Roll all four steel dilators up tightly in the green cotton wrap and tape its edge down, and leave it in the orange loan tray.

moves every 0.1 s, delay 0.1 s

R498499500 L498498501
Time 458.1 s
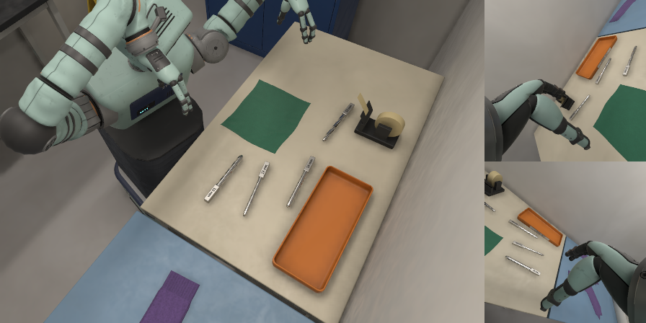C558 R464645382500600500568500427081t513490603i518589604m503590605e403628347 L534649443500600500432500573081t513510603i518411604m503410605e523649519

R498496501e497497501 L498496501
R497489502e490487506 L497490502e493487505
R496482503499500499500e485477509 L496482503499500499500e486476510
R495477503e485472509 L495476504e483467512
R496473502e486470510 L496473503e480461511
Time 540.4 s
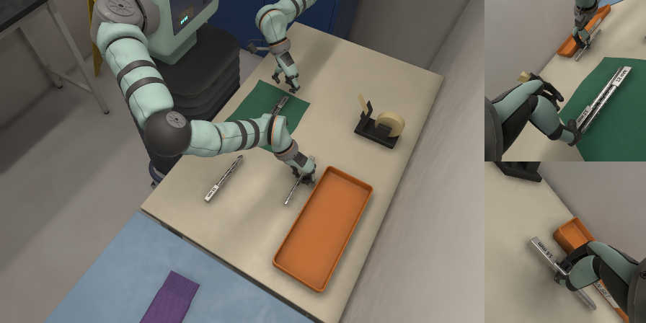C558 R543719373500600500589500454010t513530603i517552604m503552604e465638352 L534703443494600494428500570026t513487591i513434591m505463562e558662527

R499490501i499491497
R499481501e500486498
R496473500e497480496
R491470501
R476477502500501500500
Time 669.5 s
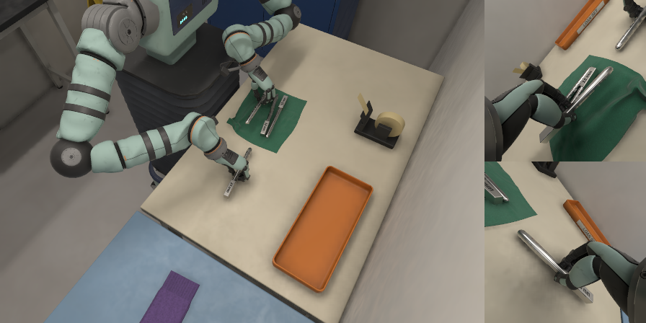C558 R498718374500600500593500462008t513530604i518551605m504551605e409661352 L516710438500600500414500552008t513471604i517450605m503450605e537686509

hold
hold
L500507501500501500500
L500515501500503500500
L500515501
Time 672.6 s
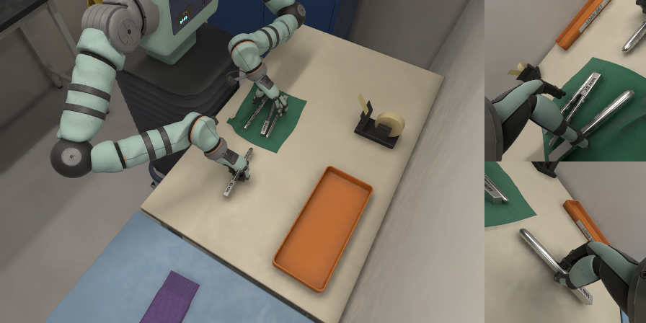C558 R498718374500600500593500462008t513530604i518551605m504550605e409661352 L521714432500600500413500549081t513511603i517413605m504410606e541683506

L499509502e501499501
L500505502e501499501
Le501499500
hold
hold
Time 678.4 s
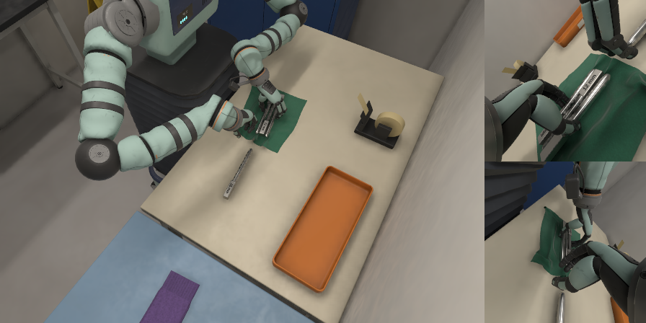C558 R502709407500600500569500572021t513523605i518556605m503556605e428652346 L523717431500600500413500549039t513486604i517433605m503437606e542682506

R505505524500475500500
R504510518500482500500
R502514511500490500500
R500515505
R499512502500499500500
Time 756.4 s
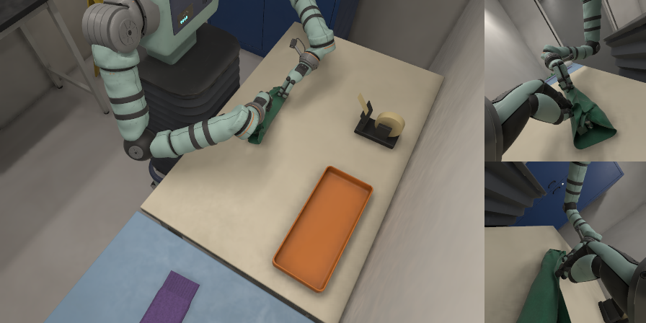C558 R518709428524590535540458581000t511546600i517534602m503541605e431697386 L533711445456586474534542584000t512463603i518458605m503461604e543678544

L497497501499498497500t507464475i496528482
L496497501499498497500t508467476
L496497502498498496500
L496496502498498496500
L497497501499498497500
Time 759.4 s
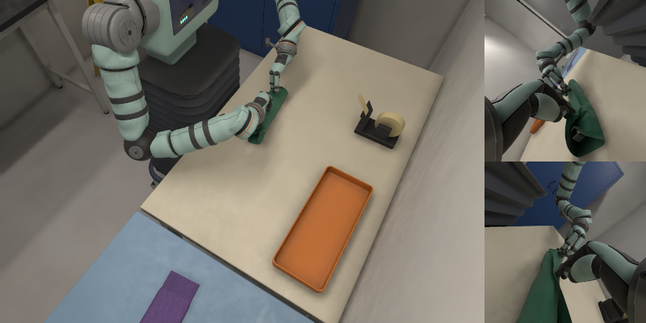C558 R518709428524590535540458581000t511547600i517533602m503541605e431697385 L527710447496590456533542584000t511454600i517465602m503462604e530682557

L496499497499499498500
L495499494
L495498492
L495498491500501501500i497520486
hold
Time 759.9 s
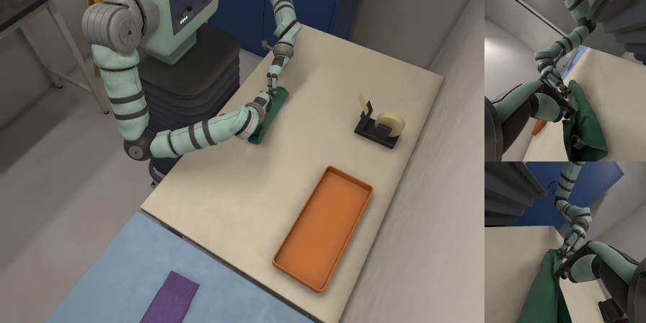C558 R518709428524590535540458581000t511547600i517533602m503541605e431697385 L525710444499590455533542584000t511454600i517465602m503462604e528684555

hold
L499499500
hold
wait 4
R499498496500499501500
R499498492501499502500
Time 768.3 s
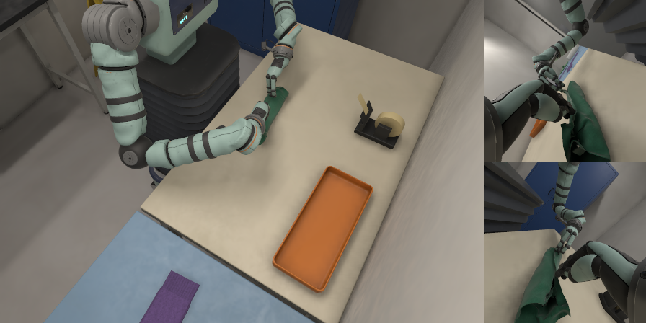C558 R516705416513591540539458582000t511547600i517533602m503541605e432691376 L524710443498589455534543584000t511454600i517465602m503462604e529685554

R513494495504496508500
R514497494504496508500t506524483i498485489m502488493
R515499494504496508500t505518489i499489492m501490494
R514501494504496508500t503512495i500493494m501493496
R512507494504496507500t502505500i501498497m500495498
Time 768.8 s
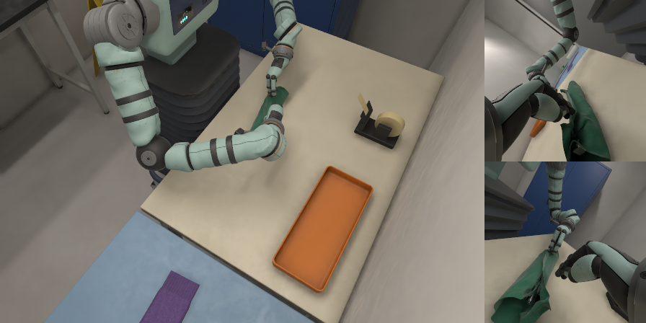C558 R524704413493587548540458582000t512546601i517535601m504541605e448684371 L524710443498589455534543584000t511454600i517465602m503462604e529685554

R510513495503497507500t500498503i502502500m499498500
R506519496503497506500t500493503i503505502m501500500
R503522496502497505500t499491503i501505502
R498519499501498503500t498491503i500505502m501502501
R493512502501499502500i501503501m500501500
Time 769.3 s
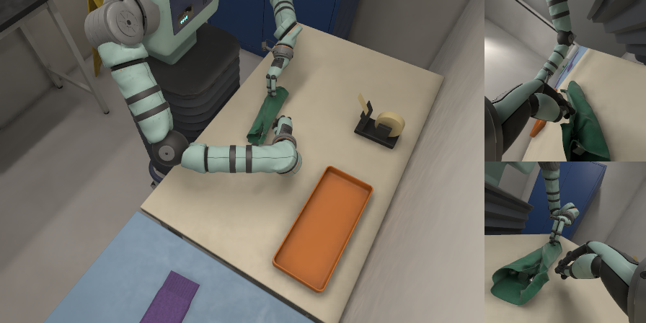C558 R527714411481583552539458582000t512545603i520540603m503541605e456683373 L524710443498589455534543584000t511454600i517465602m503462604e529685554

R489506504
R488500505t497492502i501502501 L499498500
R489495505i501502501
R492491504499500499500t500511494i498488495m501493497
R493490503499501498500t503524484i496479489m501488494
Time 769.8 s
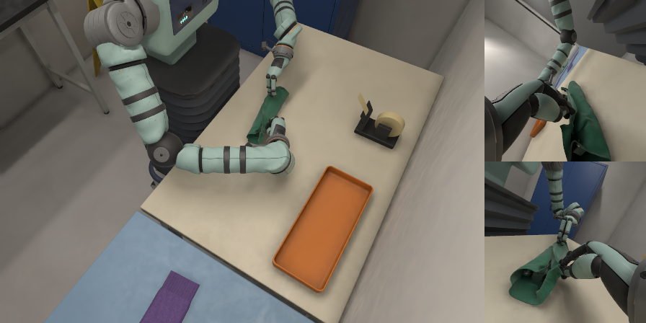C558 R522715413480583552539458582000t512545603i520540603m503541605e452685373 L524710443498589455534543584000t511454600i517465602m503462604e529685554

R493491503499502497500t505531475i496473483m502485491
R494493502499501497500t508529477
R494494502499501498500
R495495502499501498500t506528478i497478485
R495496502499501498500
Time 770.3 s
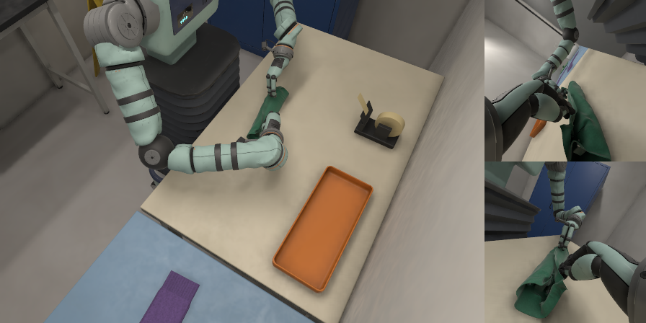C558 R519711414485585550540458582000t511548600i517535602m503540605e447685372 L524710443498589455534543584000t511454600i517465602m503462604e529685554

R495496501499501498500
R495496501499501497500t507527479i496478484
hold
hold
hold
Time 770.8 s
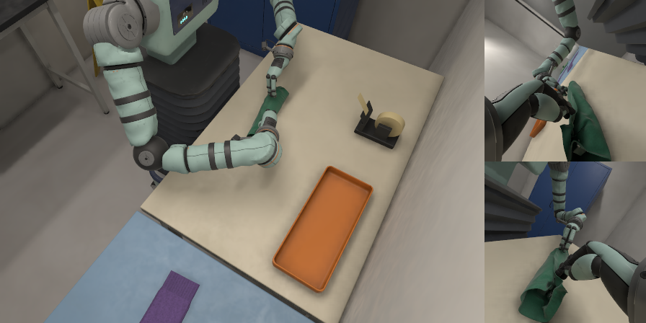C558 R517710414489586549539458582000t511549600i517535602m503540605e443686372 L524710443498589455534543584000t511454600i517466602m503462604e529685554

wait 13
Ri496479485
hold
hold
Ri496478485
hold
hold
Ri495477483
hold
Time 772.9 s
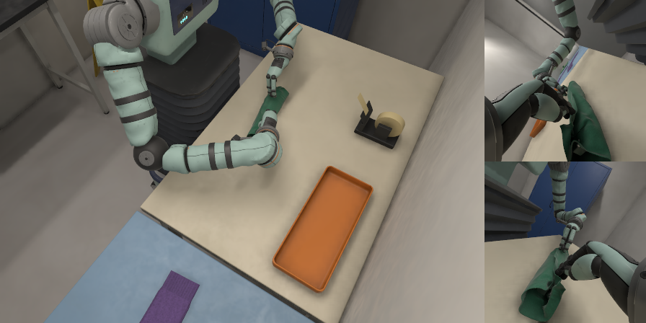C558 R517710414489586549539458582000t511549600i518536603m503540605e443686372 L524710443498589455534543584000t511454600i517466602m503462604e529685554

hold
Ri496479485
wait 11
Ri496478485
hold
hold
Ri495477483
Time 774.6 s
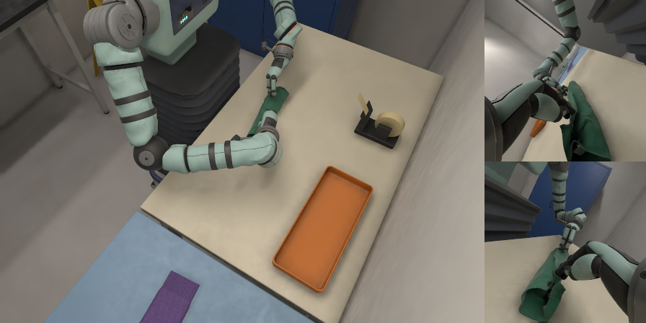C558 R517710414489586549539458582000t511549600i518536603m503540605e443686372 L524710443498589455534543584000t511454600i517466602m503462604e529685554

hold
hold
Ri496479485
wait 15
Rt507526479
hold
hold
Ri496478485
Rt507526480
hold
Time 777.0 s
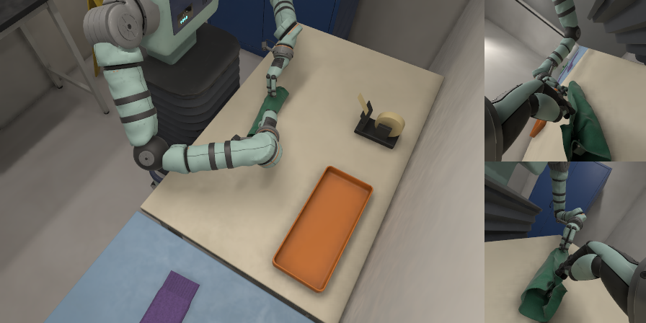C558 R517710414489586549539458582000t511549600i518536603m503540605e443686372 L524710443498589455534543584000t511454600i517466602m503462604e529685554

Ri495477483
hold
hold
Ri496479485
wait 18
L499497501t507476482i497518488m502511492
L499495501t504491494i499505497m500500498
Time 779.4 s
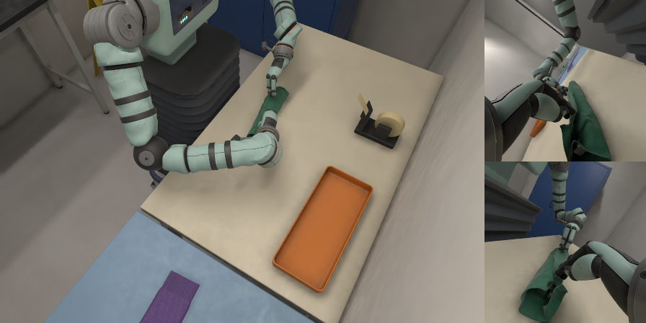C558 R517710414489586549539458582000t511549600i517535602m503540605e443686372 L524710443498589455534543584000t511454600i517466602m503462604e529685554

L500492501t502515503i501486503m500486501
L500489502t501527505i501477503m499479502
L500485503m501482501
L502484503t501524505i501481503
L507487501500495501500t501510501i499492500
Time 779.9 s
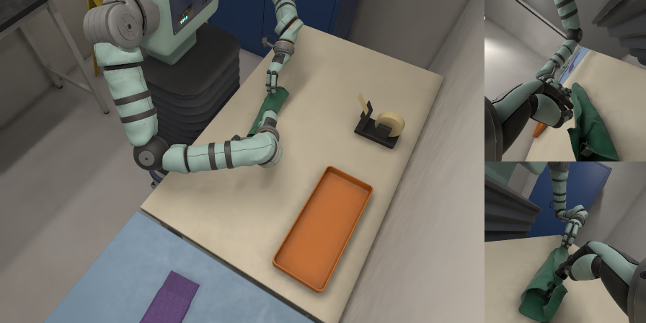C558 R517710414489586549539458582000t511549600i517535602m503540605e443686372 L525705444498590455534543584012t512471603i519448605m502445606e531683555

L512490498499490501500m500498500
L517491495497487501500m500499500
L521490493497484501500
L522490493497483501500
L522490493497483502500
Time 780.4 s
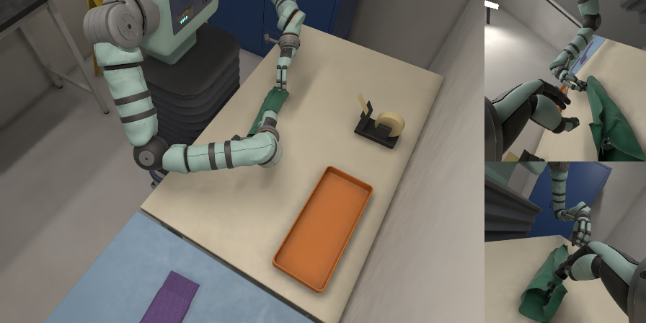C558 R517710414489586549539458582000t511549600i517535602m503540605e443686372 L533700442505588453516545588028t513481604i518440605m503440605e528685554

L522489493497482502500e479519485
Re500502503 L522489493497482501500e478520481
L522490493497482500500
L523490493497482500500
L523489493497482500500
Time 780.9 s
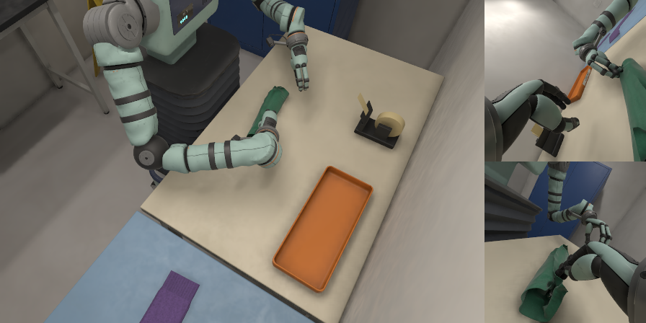C558 R517711414489586549539458582000t511549600i517534602m503540605e443687372 L546695439518586452486550585028t513481604i518440605m503440605e518695545

L522490493497482500500
L522490493496482500500
R499498501 L522489492496483499500
L522489492497483499500
L522490493497482499500e491504469
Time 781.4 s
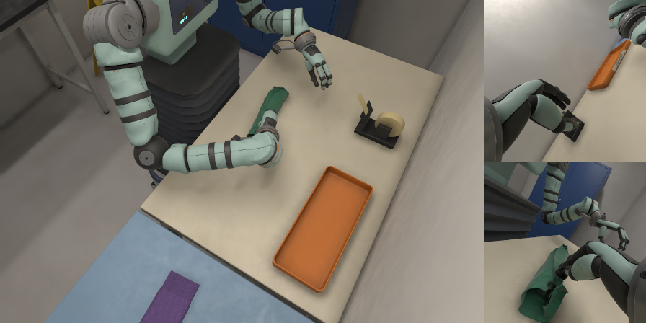C558 R517710414489586549539458582000t511549600i517534602m503540605e443687372 L560690435532583455459556572028t513481604i518440605m503440605e510701530

L522489493497482499500e498501473
L522489492497482499500e502499474
Ri496479485 L522489492497483499500e504497474
L521490493497483499500e506496476
L517491494497486499500e509495482
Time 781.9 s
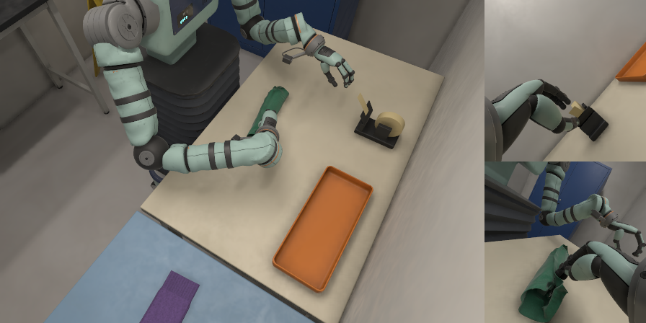C558 R517710414489586549539458582000t511549600i517534602m503540605e443687372 L573685431547580463439559552028t513481604i518440605m503440605e509702515

L512493495498490499500e511495489
L506495498499495499500e508497494
L501497500500498499500e503499498
Le501500499
L499498501
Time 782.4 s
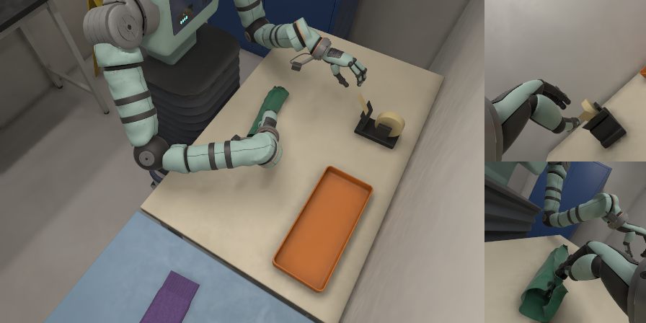C558 R517710414489586549539458582000t511549600i517534602m503540605e443687372 L579682429553579469432562540028t513481604i518440605m503440605e513700510

hold
hold
L500499501
hold
L500498501
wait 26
Ri496479485
hold
hold
hold
hold
hold
hold
hold
hold
hold
hold
hold
hold
hold
hold
hold
hold
hold
L504506498e509497505
L509514494e517495509
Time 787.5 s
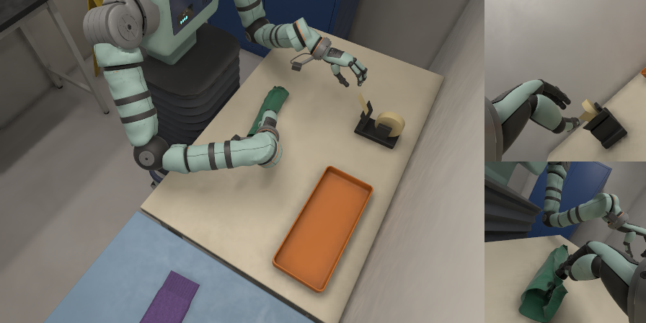C558 R517710414489586549539458582000t511549600i517534602m503540605e443687372 L580682429553579469432562540028t513481604i518440605m503440605e513700510

L511515494e519494509
L509513495e518493508
L507510496
L505507497
L502504499500501500500
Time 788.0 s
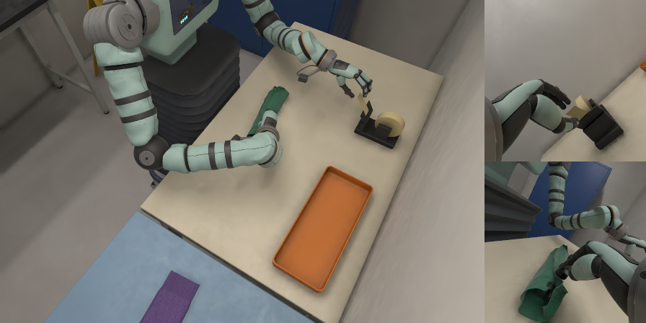C558 R517710414489586549539458582000t511549600i517534602m503540605e443687372 L585690426553579469432562540028t513481604i518440605m503440605e521697514

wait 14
Ri496479485
hold
Lt500498500i500502500m500502500
Lt500495500i500504500m500505500
Li500504500
Lt500496500i500504500m500505500
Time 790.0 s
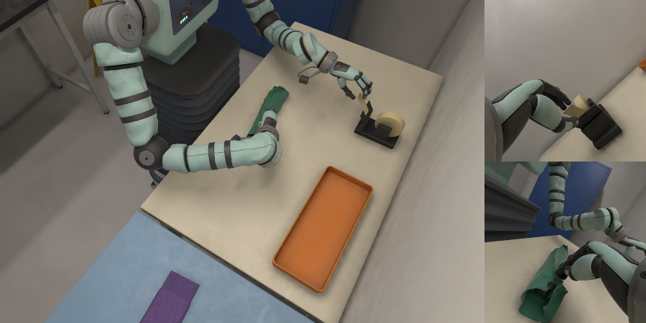C558 R517710414489586549539458582000t511549600i517534602m503540605e443687372 L586691425553579469432562541021t513477604i518443605m503444605e521697514

Lt500497500i500504500m500505500
Lt500497500i500504500m500505500
Lt500497500i500505500m500505500
Lt500496500i500505500m500505500
Lt500496500i500505500m500505500
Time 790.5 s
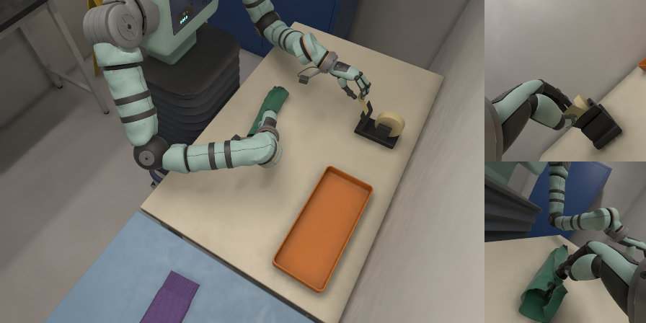C558 R517710414489586549539458582000t511549600i517534602m503540605e443687372 L586691425553579469432562541012t513474604i518449605m503450605e521697514

Lt500496500i500505500m500505500
Lt500496500i500505500m500505500
Lt500496500i500505500m500504500
L500498501t500496500i500505500
L503495499t500496500i500505499m500506500
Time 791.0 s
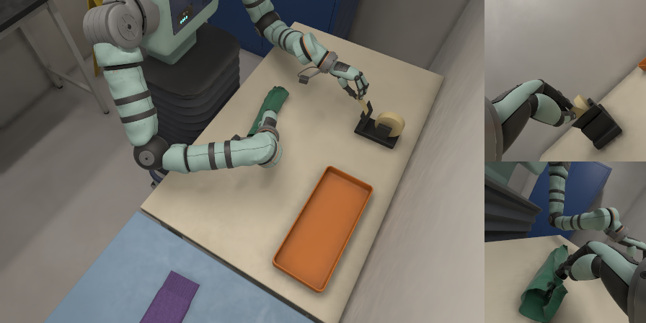C558 R517710414489586549539458582000t511549600i517534602m503540605e443687372 L586691425553579469432562541000t513468604i518455606m503457606e521697514

L506490497t500496500i500506498
L506487496t500495500
L504485497i500502500m500502499
L499481502t500490497i499505499m501504498
L492476506t501483494i499509497m501505497
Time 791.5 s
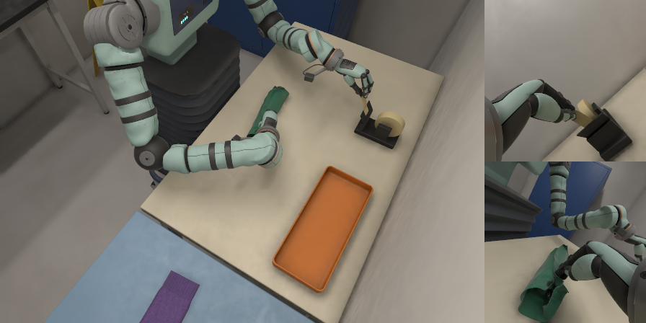C558 R518710414489586550539458582000t511549600i517534602m503540605e443687372 L588685424553579469432561541000t513467606i518458605m503462606e524695511

L489477507t502481491i498513494m501506496e502499497
L491482506t502482492e506497500
L496490503e506497501
L499496501i497511495e503498500
Lt500497499i498501500m498496500
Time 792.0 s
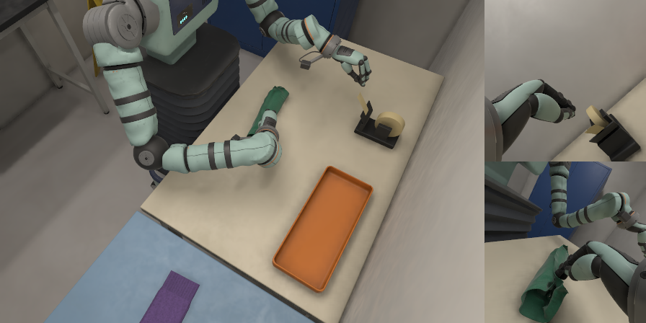C558 R517710414489586549539458582000t511549600i517534602m503540605e443687372 L585678426553579469432562541000t513464604i519460605m506463605e526694511

hold
hold
Lt500495499i499504499m499499500
Lt500496499i500503499
Lt500497499
Lt500499499i500501499m500499500
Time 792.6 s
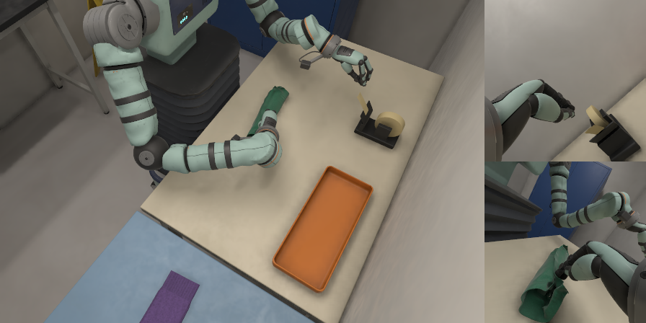C558 R517710414489586549539458582000t511549600i517534602m503540605e443687372 L585678426553579469432562541000t512464605i518458606m503460604e526694511

hold
Lt500498499
Lt500496498i500501499m500500501
Lt501495498m500501500
hold
Lt501495499
hold
Ri496479485
Lt500496499i500499500
Lt500497498m500499500
Lm500499500
Lm501500500
Lt501495499m500501500
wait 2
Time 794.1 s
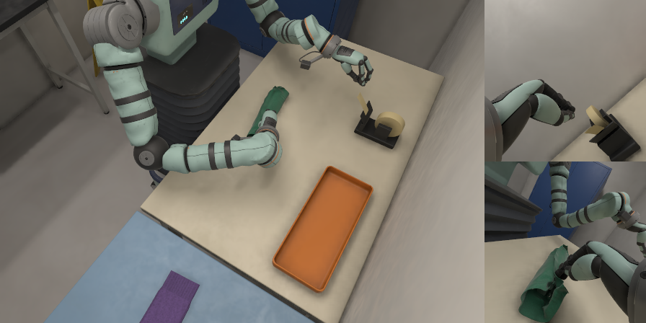C558 R517710414489586549539458582000t511549600i517534602m503540605e443687372 L585678426553579469432562541000t511466604i518460605m503459605e526694511

hold
Lt500497498i501499500
hold
hold
Lt500496499i500499500
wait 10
L499499501
L498502502t500499499i501496501m500498500
L497505502t500506500i502489502m500491501
L497506502t500514500i502482502m499483502
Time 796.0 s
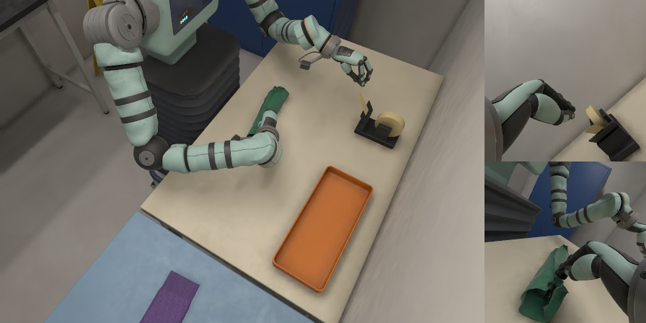C558 R517710414489586549539458582000t511549600i517534602m503540605e443687372 L585678426553579469432562541000t511466604i518460605m503459605e525695511

L497506502t501515500i501482501m500485500
L497505502i500484500m500490499
L498505503t501505500i498493498
L498506503
L497506502i499501499
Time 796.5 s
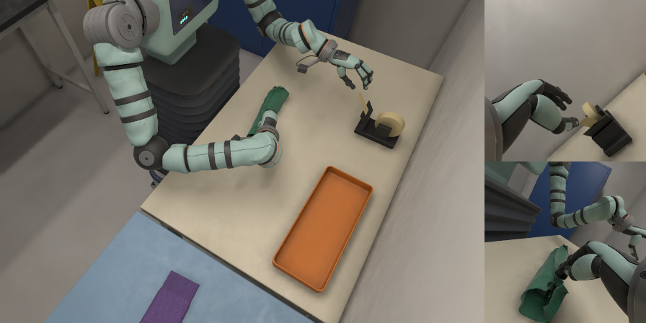C558 R517710414489586549539458582000t511549600i517534602m503540605e443687372 L583682427553579469432562540027t512481604i519439607m503442605e523696513

L497506502
L498506502i500501500
L501508499500500501500t501499501
L505510497
L507510497t500499500
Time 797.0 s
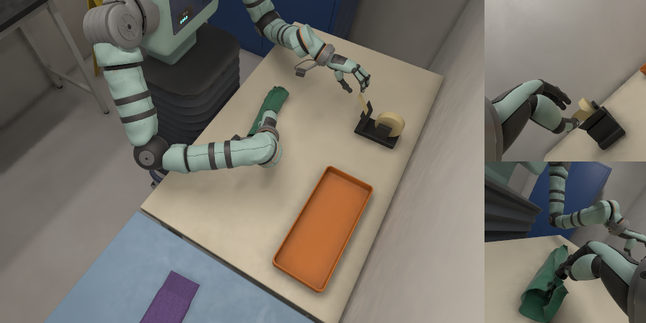C558 R517710414489586549539458582000t511549600i517534602m503540605e443687372 L583687427552579469432561541027t512481605i518441605m503442605e522697514

L506508497t500499500
L504506497
Ri496479485 L503505498e505498500
L502502499
hold
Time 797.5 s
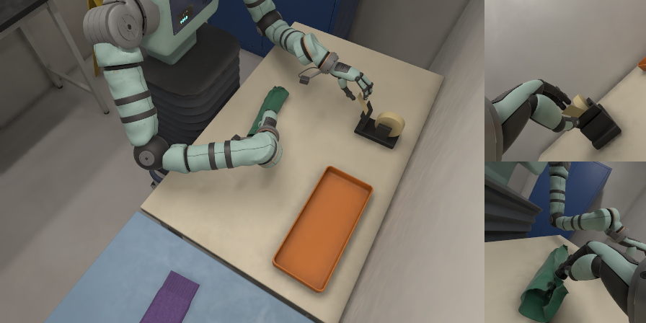C558 R517710414489586549539458582000t511549600i517534602m503540605e443687372 L586692425552579469432561541026t513480605i518441605m503442605e523696514

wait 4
Lt500499500
Lt500494500i500505500m500504501
hold
Lt500495500i500505500m500505500
Lt500495500i500505500m500506500
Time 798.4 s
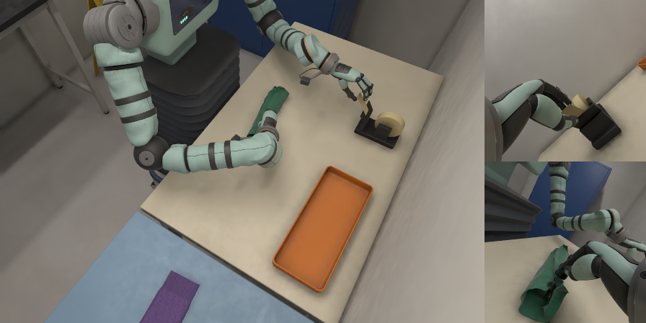C558 R517710414489586549539458582000t511549600i517534602m503540605e443687372 L586692425552579469432561541019t513476605i518444605m503444606e524696514

Lt500495500i500505500m500506500
Lt500495500i500505500m500505500
Lt500495500i500506500m500506500
Lt500495500i500506500m500506500
Lt500494500i499506500m500506500
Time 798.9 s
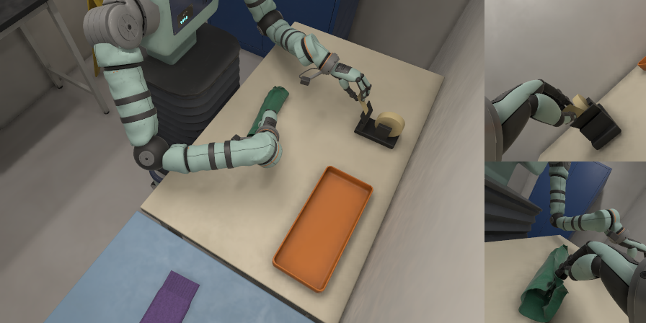C558 R517710414489586549539458582000t511549600i517534602m503540605e443687372 L586692425552579469432561541005t513469605i518451606m503452606e524696514

Lt500498499m500502499
Lt500492497i499506498m501503498
Lt501485494i499511495m501506497
Lt502479491i499514494m501508497
hold
Lm500506497
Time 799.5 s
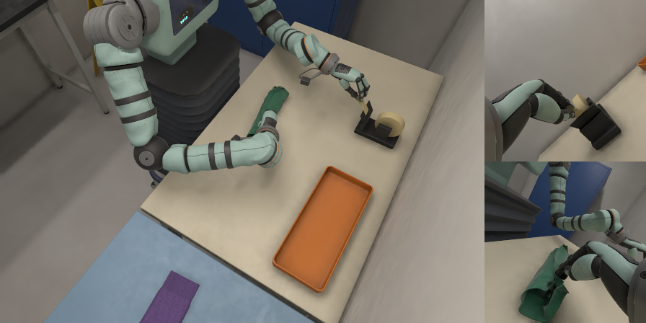C558 R517710414489586549539458582000t511549600i517534602m503540605e443687372 L586692425552579469432561541000t513465604i517456606m504459605e524696514

hold
hold
hold
hold
hold
hold
hold
hold
hold
hold
hold
hold
hold
hold
hold
hold
Ri496479485
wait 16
L502497500
L505495498
L506495497
L505495497
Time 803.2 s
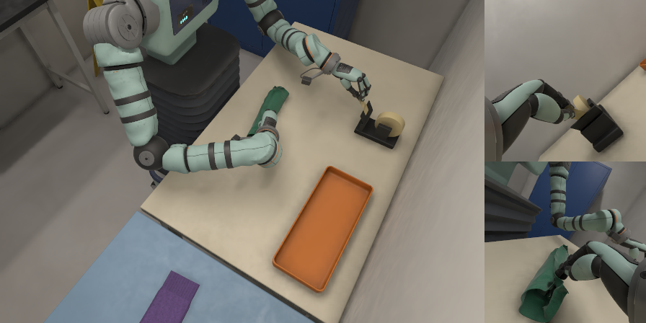C558 R517710414489586549539458582000t511549600i517534602m503540605e443687372 L588691424552579468432561541000t513465604i517457606m503460604e525696514

L505493497
L505492498
L503491498
L502489499
L500488500
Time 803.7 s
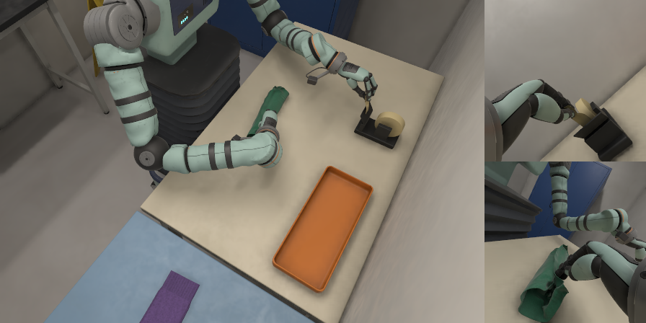C558 R517710414489586549539458582000t511549600i517534602m503540605e443687372 L591689422552579469432561541000t512465604i517457606m503460604e527694511

L498487502
L494484505
L491483506
L489483507
L488484508e499501501
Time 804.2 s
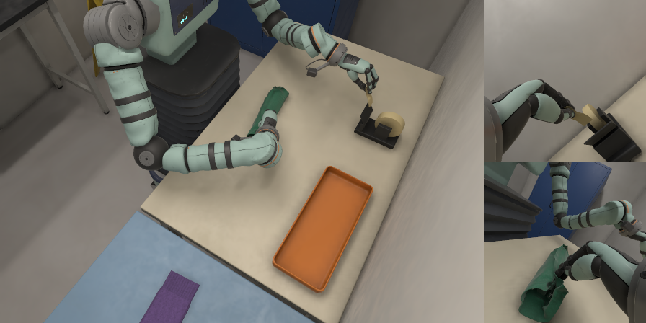C558 R517710414489586549539458582000t511549600i517534602m503540605e443687372 L589682423552579469432561541000t512465604i517456606m503460604e527693510

L492489505
hold
hold
hold
hold
hold
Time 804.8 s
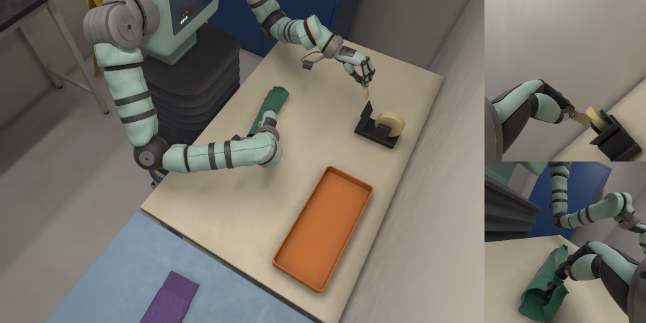C558 R517710414489586549539458582000t511549600i517534602m503540605e443687372 L586677425552579469432561541000t512465604i517456606m503460604e527694510

hold
hold
Ri496479485
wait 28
R500499500
R502499499 B498500500
R504498498 B495500500
R506498497 B491500500
R507498496 B489500500
R509498495 B488500500
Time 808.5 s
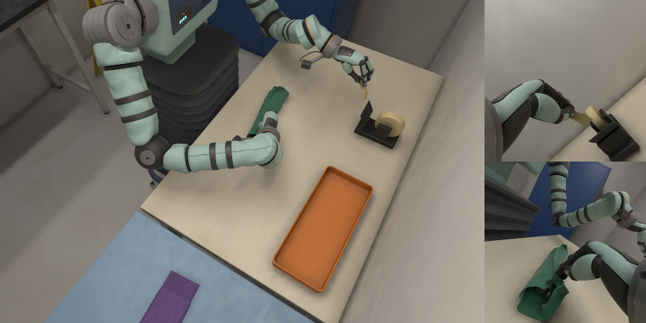C558 R518711414489586550539458582000t511549600i517534602m503540605e443686374 L584678426552579469432561541000t512465604i517456606m503460604e524694512

R511498494 B486500500
R512499493 B486500500
R511499493 B486500500
R510499494 B487500500
R508499495i496479485 B489500500
